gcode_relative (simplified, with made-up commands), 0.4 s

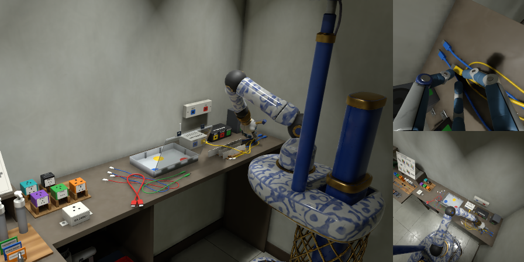R 535 -286 831, 14 -65 -75, -15 74 -66, 19, tips 0 -17 147, 15 9 146, -15 9 146. Base. Camera -658 1169 1556, 71 -61 -36, -64 -77 5

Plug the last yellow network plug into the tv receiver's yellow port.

G91 G1 X-0.1 Y-2.6 Z-16.2 A0.0 B0.0 C0.0 S18.7
